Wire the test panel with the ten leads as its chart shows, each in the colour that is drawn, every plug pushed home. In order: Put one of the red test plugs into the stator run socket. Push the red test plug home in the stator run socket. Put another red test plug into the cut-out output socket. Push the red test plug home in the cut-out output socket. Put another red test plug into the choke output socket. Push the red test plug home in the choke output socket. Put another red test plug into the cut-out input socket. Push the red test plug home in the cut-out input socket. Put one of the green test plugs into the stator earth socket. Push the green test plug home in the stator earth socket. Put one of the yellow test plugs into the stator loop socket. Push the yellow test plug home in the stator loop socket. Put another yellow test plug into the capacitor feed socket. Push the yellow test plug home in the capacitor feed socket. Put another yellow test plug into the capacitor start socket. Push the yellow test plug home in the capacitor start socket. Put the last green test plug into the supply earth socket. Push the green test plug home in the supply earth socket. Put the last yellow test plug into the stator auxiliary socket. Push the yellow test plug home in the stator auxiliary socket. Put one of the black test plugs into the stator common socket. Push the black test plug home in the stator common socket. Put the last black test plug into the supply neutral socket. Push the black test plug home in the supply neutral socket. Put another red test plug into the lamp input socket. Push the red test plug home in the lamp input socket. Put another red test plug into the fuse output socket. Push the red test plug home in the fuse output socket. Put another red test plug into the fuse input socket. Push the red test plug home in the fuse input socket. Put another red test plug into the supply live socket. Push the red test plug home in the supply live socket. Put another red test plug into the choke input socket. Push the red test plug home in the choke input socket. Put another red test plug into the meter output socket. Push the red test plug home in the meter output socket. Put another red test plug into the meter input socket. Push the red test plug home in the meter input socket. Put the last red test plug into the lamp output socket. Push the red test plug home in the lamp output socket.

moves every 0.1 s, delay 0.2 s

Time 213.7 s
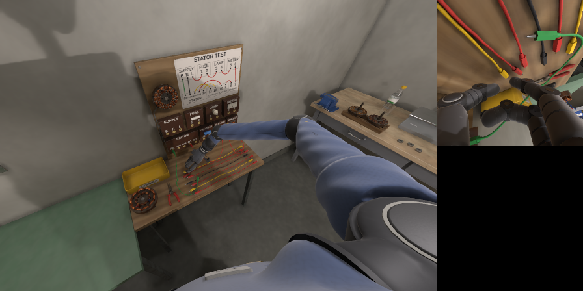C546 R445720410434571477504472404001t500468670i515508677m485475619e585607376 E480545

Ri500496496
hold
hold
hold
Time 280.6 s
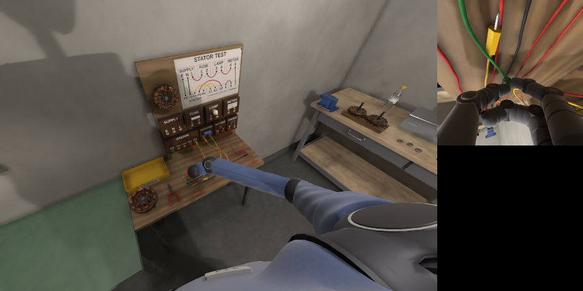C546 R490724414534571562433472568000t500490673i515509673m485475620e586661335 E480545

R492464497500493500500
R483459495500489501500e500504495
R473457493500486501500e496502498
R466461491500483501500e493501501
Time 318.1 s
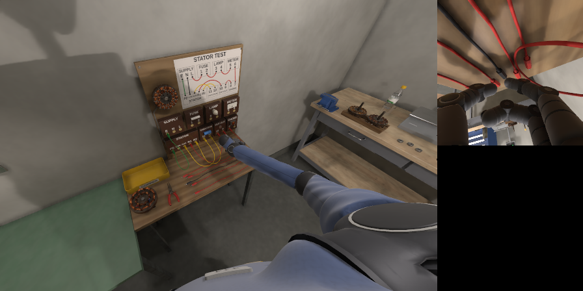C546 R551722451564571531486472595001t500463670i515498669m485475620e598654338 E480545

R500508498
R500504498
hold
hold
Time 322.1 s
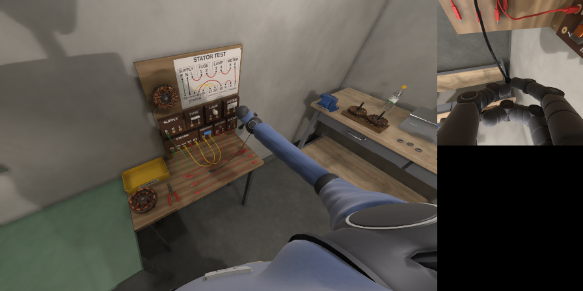C546 R564668462547572551450474583000t500490673i515510673m485475620e614649333 E480545

R453510472500484499500
R452511472500484499500
R452512472499483500500
R452511472499483500500
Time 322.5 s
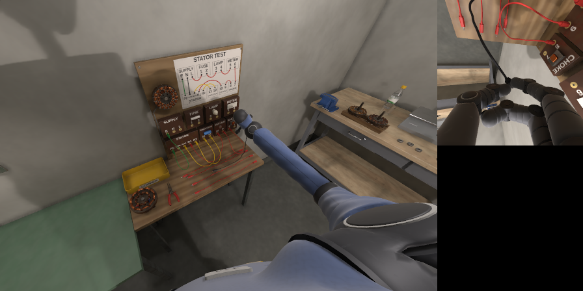C546 R546668453533571562430474567000t500490673i515510673m485475620e613657324 E480545

R452511472500484500500
R452510472500484500500
R453510473500483500500
R452510473499483500500
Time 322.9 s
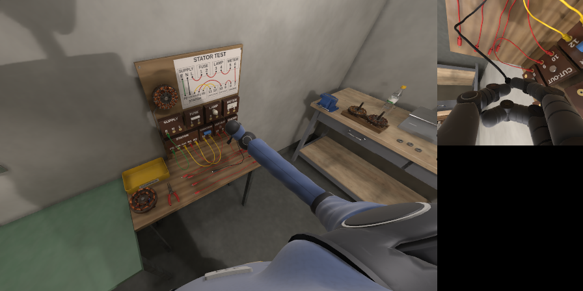C546 R526674442518572567416475548000t500490673i515510673m485475620e609664317 E480545

R453510473499484500500
R452510473500484500500
R453511473500483500500
R453510473500483500500
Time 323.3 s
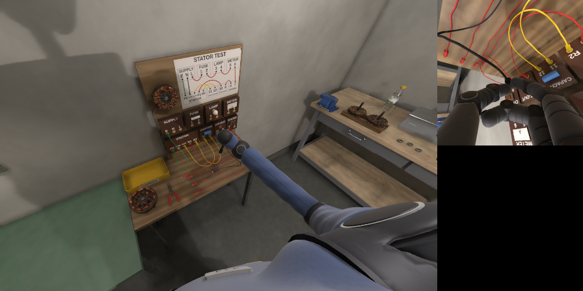C546 R509678432504572569408476530000t500490673i515510673m485475620e603670311 E480545

R452510473500483500500
R452510475500484500500e464523472
R452511485499485500500e456522476
R451512496499486500500e454517486
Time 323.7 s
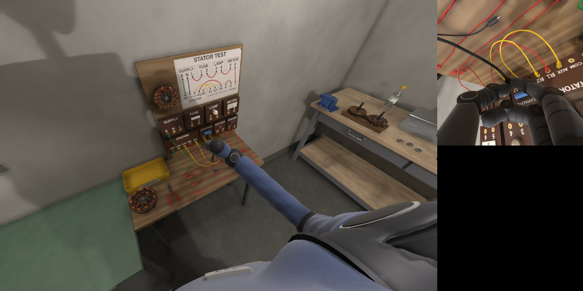C546 R486683421486572567403477504000t500490673i515510673m485475620e591679301 E480545

R456510511500489500500e459509502
R461509522500492500500e461505510
R465507527500495500500e465499517
R466506524500496500500e470496520
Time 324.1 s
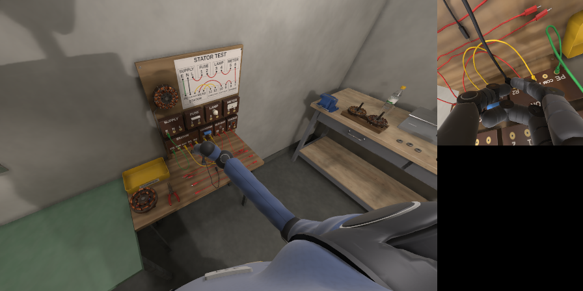C546 R470688423476573564403477490000t500490673i515510673m485475620e579683300 E480545

R465505514e480494521
R465503504e486493520
R467502495501499500500e491493517
R470502491e493494514
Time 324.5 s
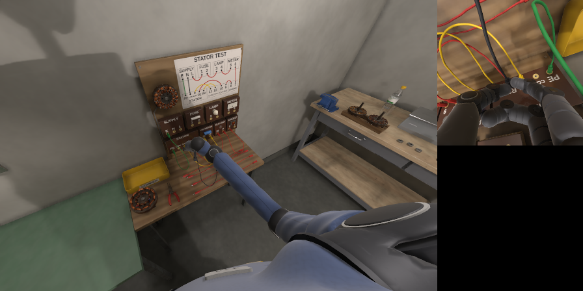C546 R455692431473573562404477485000t500490673i515510673m485475620e567681308 E480545

R473507490500500501500e494494512
R476513492e495495510
R482518495e497497507
R488520497
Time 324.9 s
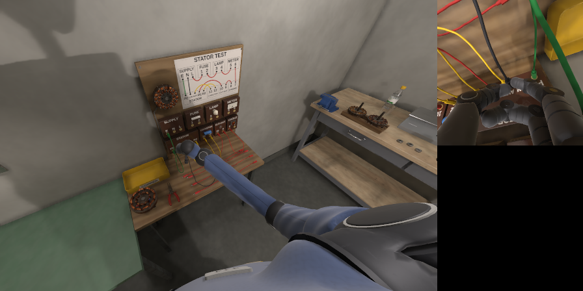C546 R441695428473573563404477485000t500490673i515510673m485475620e564677317 E480545

R493517497
R496511498
R498505498
hold
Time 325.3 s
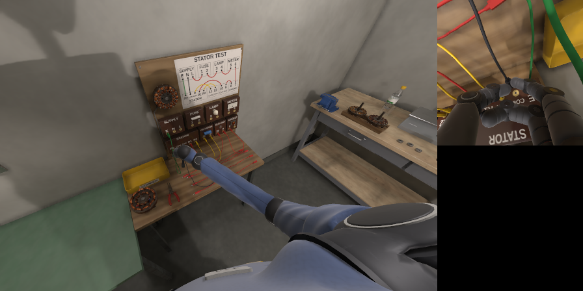C546 R438703427473573563404477485000t500490673i515510673m485475620e565676318 E480545

hold
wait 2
R498494506
R497489513
R495490515
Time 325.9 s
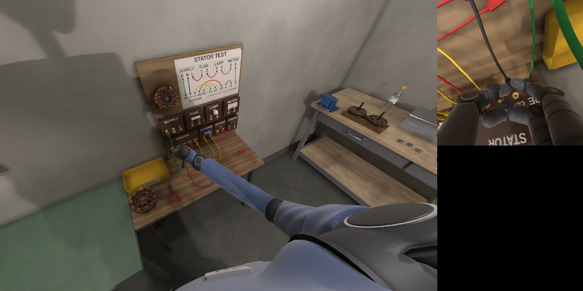C546 R438703427473573563404477485000t500490673i515510673m485475620e564676319 E480545

R494495512500499499500
R495497509
R495498506
R495498505
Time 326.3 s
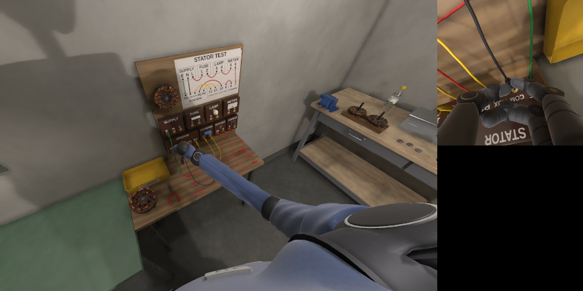C546 R436701434473573562404477484000t500490673i515510673m485475620e559675321 E480545

R495497504
R497497503
hold
hold
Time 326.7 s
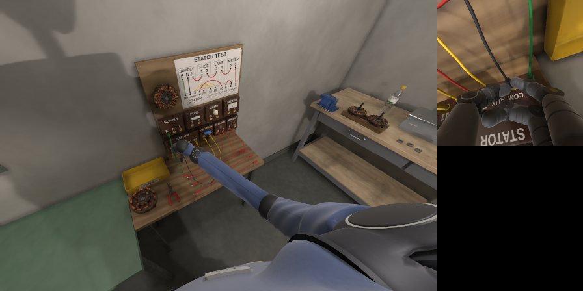C546 R435700436473573562404478484000t500490673i515510673m485475620e558675322 E480545

hold
hold
Rt500486500i500508502
Rt500488500i500513505
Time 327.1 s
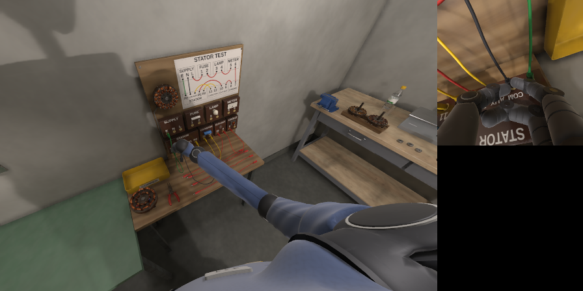C546 R435700436473573562404478484000t500490673i515510673m485475620e557675322 E480545

Rt500488499i500516506
Rt500488498i500506504
Rt500493498i500496501
Rt500499498i500493500
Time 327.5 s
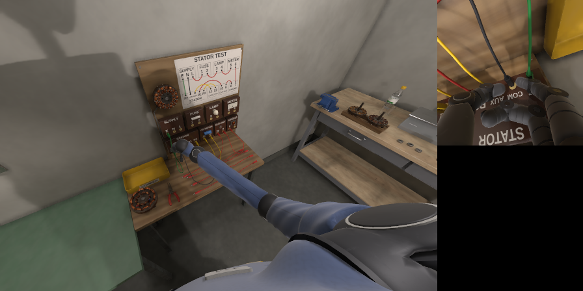C546 R434700436472573562404478484000t500478672i515522678m485475620e557675322 E480545

Ri500494499
Rt500503499
hold
Ri500499500
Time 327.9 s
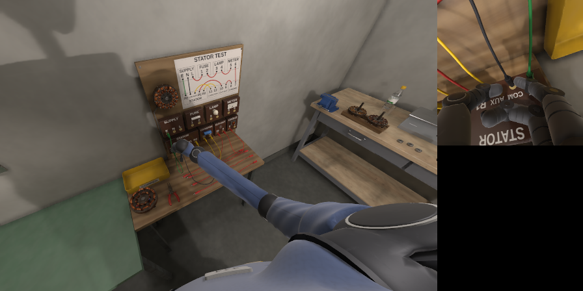C546 R435700436472573562404477484000t500475669i515516678m485475620e557675322 E480545

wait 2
R500498495501501501500
R502498492502502501500
R503501490503503501500
R503504490503503502500
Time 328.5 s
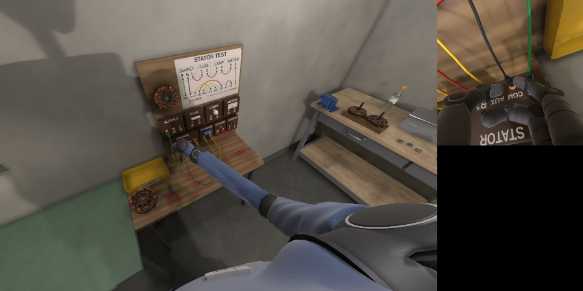C546 R435700435472573563404477485000t500476669i515515678m485475620e558675322 E480545

R503507492502502501500
R502506496
R500503499501501500500
hold
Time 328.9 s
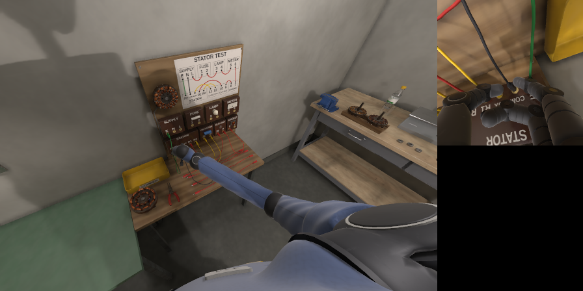C546 R436703432474570566404476487000t500476669i515515678m485475620e565673324 E480545

R499499498
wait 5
R499499499
hold
hold
Rt500513499
Ri500482491
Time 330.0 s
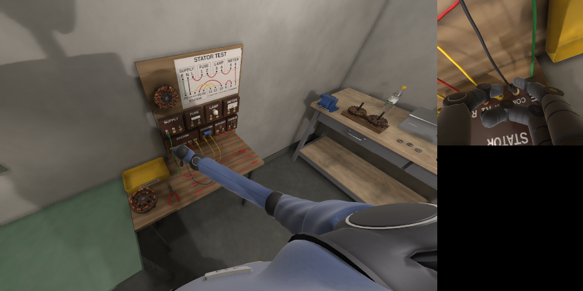C546 R436703432474570567404476488000t500476669i515514678m485475620e565673324 E480545

Ri500481491
R500499499t500504500i500485493
Rt500505498
Rt500508495
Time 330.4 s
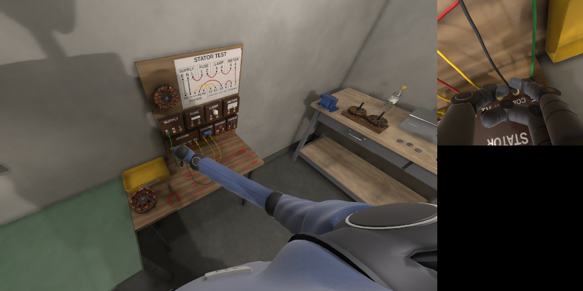C546 R436703432474570567404476488000t500486669i515504673m485475620e565673324 E480545

Rt500508495
Rt500508495
Rt500508495
Rt500509494
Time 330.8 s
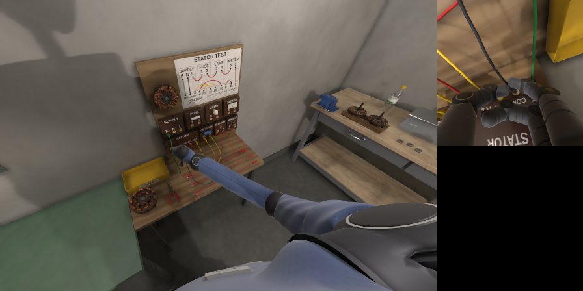C546 R436703433474570567404476488000t500488668i515505674m485475620e565673324 E480545

hold
hold
R498499501
R497499503500499500500
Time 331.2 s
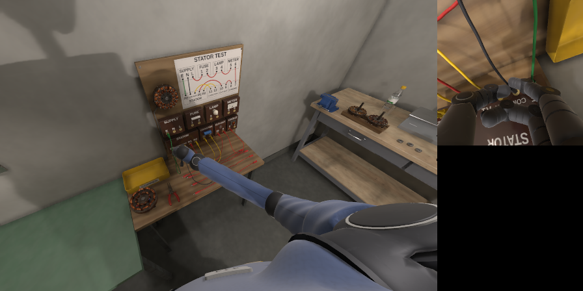C546 R436703432474570567404476488000t500490666i515505674m485475620e565673324 E480545

R495497505t500499503
R494497507t500501502
R494497509t500503501
R495497509t500508497
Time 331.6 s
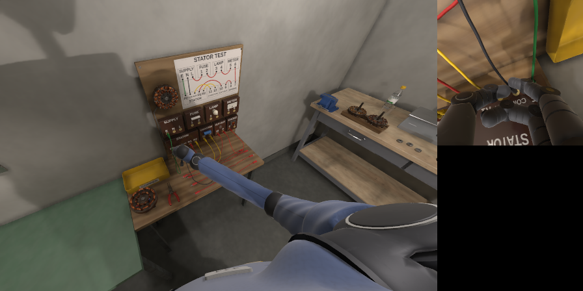C546 R436704433474570566404476487000t500489666i515505674m485475620e564673325 E480545

R495498509t500512494
R495500509t500514493
R495500509
R495500509
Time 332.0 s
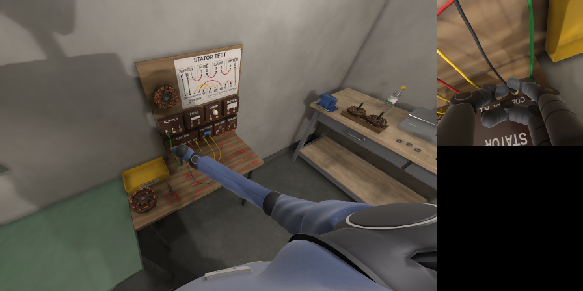C546 R435703435474570566404476487000t500486668i515502672m485475620e562673326 E480545

hold
R494498508t500505500
R495498507t500508498
R497498505t500512496
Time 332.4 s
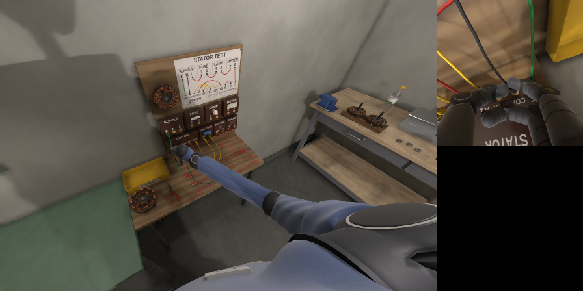C546 R435704435474571566404476487000t500487667i515503672m485475620e561673326 E480545

R498499504t500516493
R498499503t500519490
Rt500520490
hold
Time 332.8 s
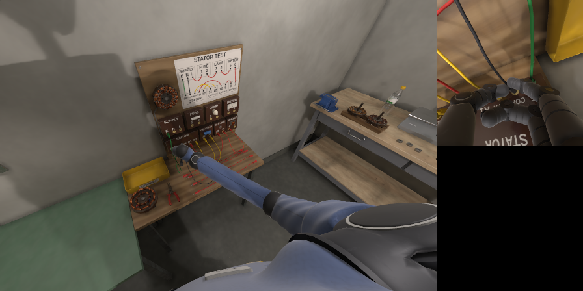C546 R435703434474570566404476488000t500487667i515503672m485475620e562673325 E480545

hold
hold
R494498505
R493497506
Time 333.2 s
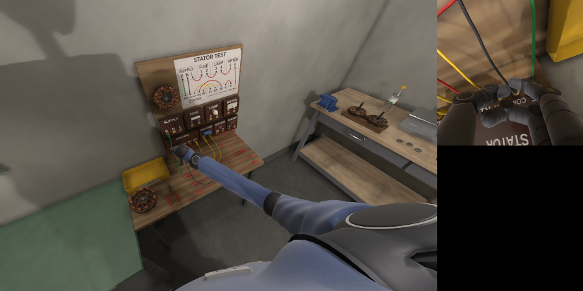C546 R435703434474570566404476488000t500490667i515505673m485475620e563673325 E480545

R493496507
R494496506t500499501
R494498505t500499499
R494500505t500500497
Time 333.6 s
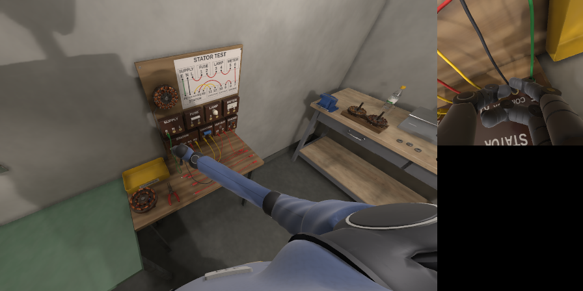C546 R435703435474570566404476488000t500490667i515506673m485475620e562673326 E480545

R496503505t500504496
R498503506t500509494
R500501506t500515493
R501498507
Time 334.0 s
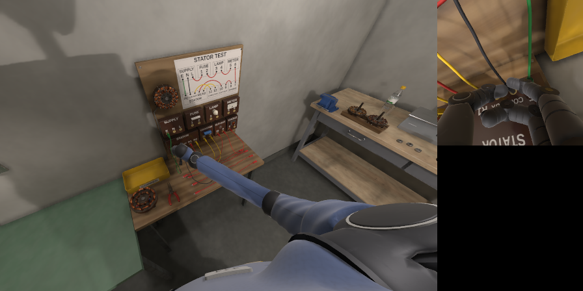C546 R434703435474570566404476487000t500485666i515502672m485475620e561673326 E480545

R499497506
R497496506t500506502
R496498506t500510501
R497499505t500513499
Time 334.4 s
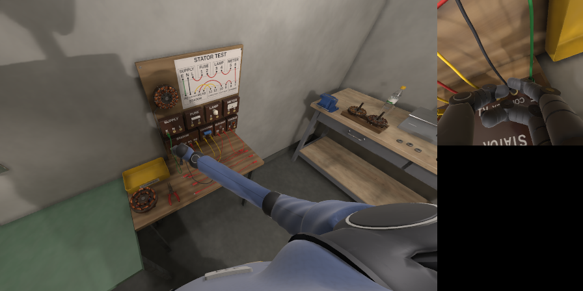C546 R435703435473570566404476487000t500487666i515503672m485475620e562673325 E480545

R497500504t500516495
R498500503t500517491
R498500502t500514493
R498500501
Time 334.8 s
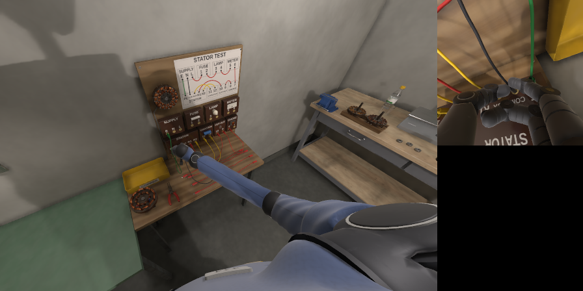C546 R435703435474570566404476487000t500489669i515505674m485475620e562673326 E480545

hold
hold
Rt500485501i500504503
Rt500488500i500505504
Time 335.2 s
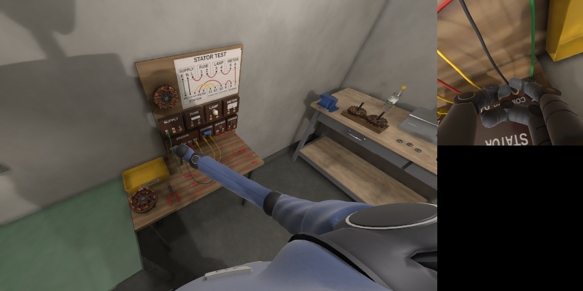C546 R435703434474570566404476488000t500490668i515506674m485475620e563673325 E480545

R498499501500500500500t500489499
Rt500488499i500505504
Rt500486501i500506504
R500499500t500489502i500506503
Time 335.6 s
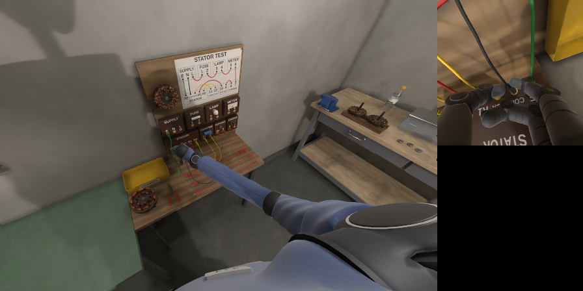C546 R435703434473570566404475487000t500477667i515508677m485475620e563673325 E480545

Rt500494502i500505501
Rt500498502i500503499
Ri500502497
Ri500501497
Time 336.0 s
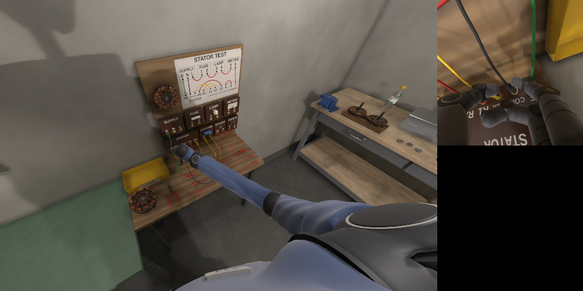C546 R435703435473570566404475487002t500468669i515510677m485475620e563673325 E480545

Ri500500497
Ri500500499
Ri500500502
Ri500497502
Ri500494501e505494509
Ri500494501e512486520
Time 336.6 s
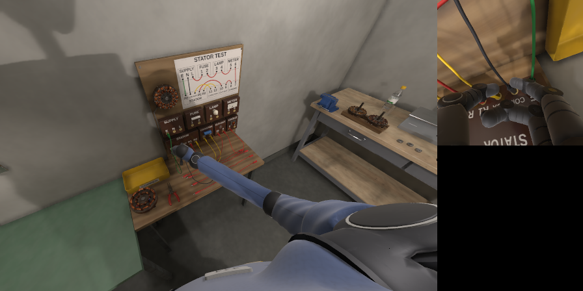C546 R435703435473570566404476487002t500468670i515508674m485475620e563673325 E480545

Ri500497502e514482525
Ri500501502e512482523
Ri500506501e511481523
Ri500509500e510480523
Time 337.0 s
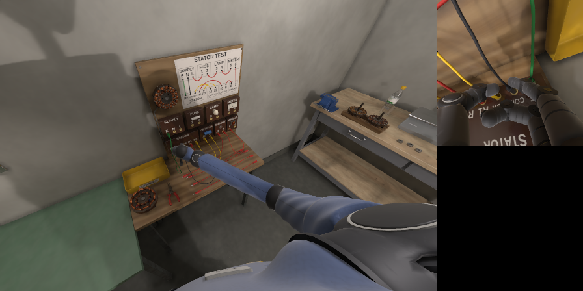C546 R435703435474570567404476488000t500467670i515504677m485475620e567668332 E480545

Ri500509499e508480522
Ri500509499e507480522
Ri500507499e506479523
Ri500505500e505477523
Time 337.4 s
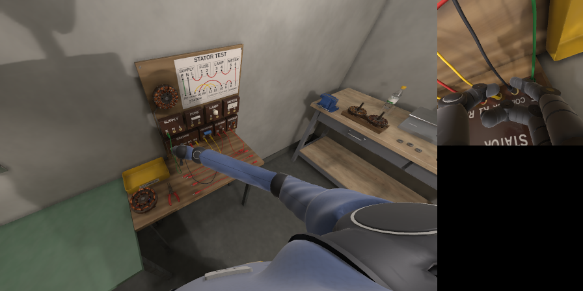C546 R435704434474570567404476488002t500468670i515509676m485475620e572659342 E480545

Ri500503503e503476523
Ri500497502e502475522
Ri500491500e501475522
Ri500491500e499473523
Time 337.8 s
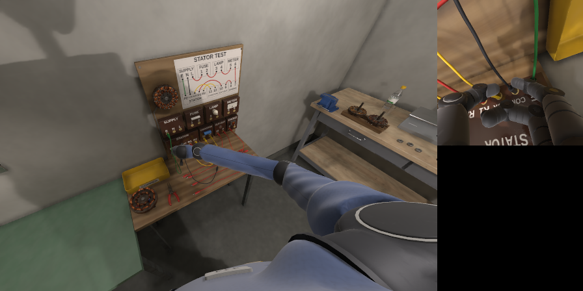C546 R435703434473570567404475487002t500468670i515511675m485475620e575646354 E480545

Ri500492500e499473523
Ri500496501e498472522
Ri500501501e497471521
Ri500507500e495469521
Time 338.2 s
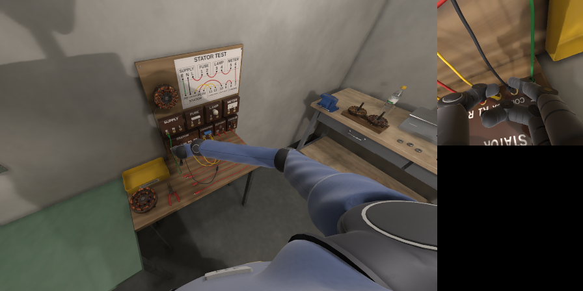C546 R435703434473569567404475487000t500467670i515504676m485475620e576637362 E480545

Ri500509499e494468521
Ri500509499e494475516
Ri500509499
Ri500509500
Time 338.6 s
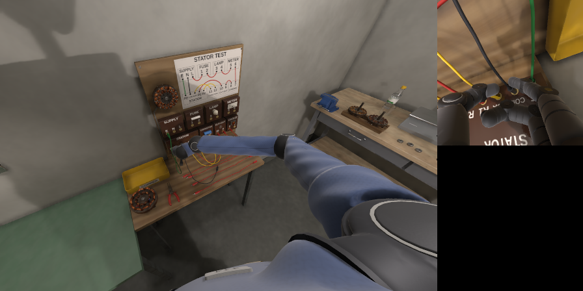C546 R435703434473569567404475487001t500468670i515508675m485475620e574622372 E480545

Ri500507503
R499498499i500502503
Ri500494501
Ri500491500
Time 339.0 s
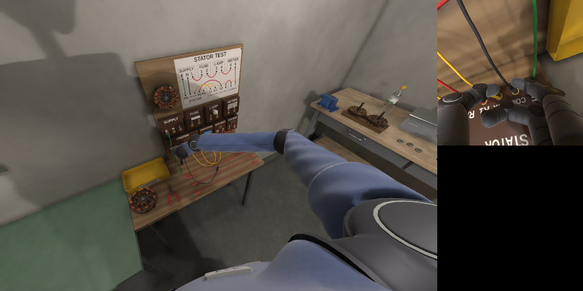C546 R435703434473570566404475487003t500468670i515512675m485475620e574621372 E480545

Ri500491500
Ri500492500
R500498499i500496500
R502491495i500501500
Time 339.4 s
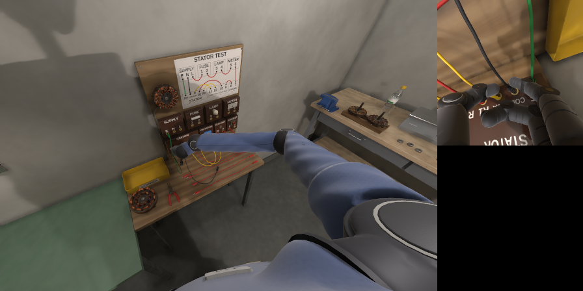C546 R435703434473570566404475487000t500468670i515506676m485475620e574622372 E480545

R506483491i500506499
R516480494i500509499
R527481501i500509499e525490500
R533484508i500503500
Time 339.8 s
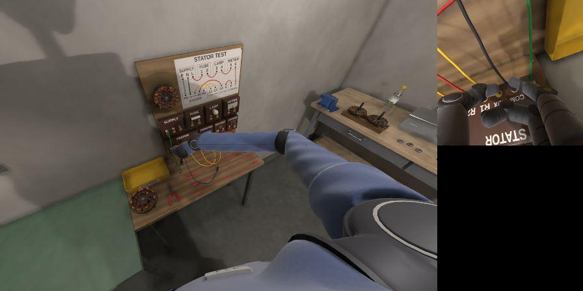C546 R437699432473570566404475487002t500467670i515507676m485475620e578621371 E480545

R535486512t500501500i500498501
R537488510t500501499i500495500
R538488506500502500500i500496500e533488495
R535490488500505500500i500498500e529495492
